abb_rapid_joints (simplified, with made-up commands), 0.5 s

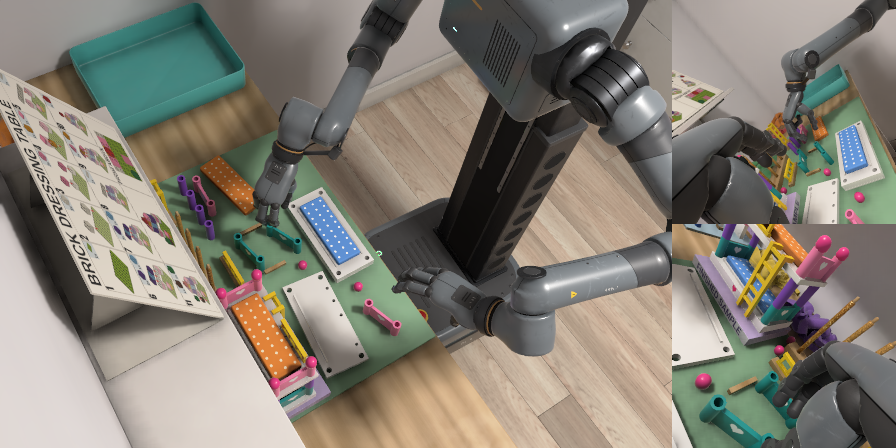R joints 7 18 -37 103 11 -60 13, 516 -56 112, 0 0 -100, 87 50 0, 30, tips 17 24 123, 26 70 125, 6 70 125, -13 40 67. L joints -27 58 18 123 111 -65 -65, 392 309 257, 14 -31 -94, -37 87 -34, 96, tips 17 13 122, 29 -106 123, 6 -107 125, -18 -107 121. Torso joints 779. Base. Camera 860 647 1415, -29 -41 -86, -87 49 6
T_ROB_R: MoveAbsJ [6.9,18.0,-37.0,102.8,10.8,-60.4,12.9], v10, fine, tool0;
T_ROB_R: g_MoveTo 30.1;
T_ROB_R: Set_thumb [17.0,23.7,123.3];
T_ROB_R: Set_index [25.7,70.4,124.9];
T_ROB_R: Set_middle [5.6,70.1,124.5];
T_ROB_R: Set_ring [-13.1,40.3,67.1];
T_ROB_L: MoveAbsJ [-26.6,57.9,18.0,122.7,111.0,-65.5,-64.6], v10, fine, tool0;
T_ROB_L: g_MoveTo 96.0;
T_ROB_L: Set_thumb [16.9,12.7,122.0];
T_ROB_L: Set_index [29.1,-106.0,123.5];
T_ROB_L: Set_middle [5.6,-106.9,124.6];
T_ROB_L: Set_ring [-18.0,-107.0,121.0];
Set_torso [778.8];
Set_base [0.0,0.0,0.0];

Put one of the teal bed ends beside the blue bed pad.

T_ROB_R: MoveAbsJ [7.3,14.2,-39.9,92.0,6.9,-52.0,14.2], v150, fine, tool0;
T_ROB_R: g_MoveTo 29.7;
T_ROB_R: Set_thumb [16.9,23.7,123.2];
T_ROB_R: Set_index [25.5,70.5,124.9];
T_ROB_R: Set_middle [5.6,70.6,125.0];
T_ROB_R: Set_ring [-13.1,41.1,66.7];
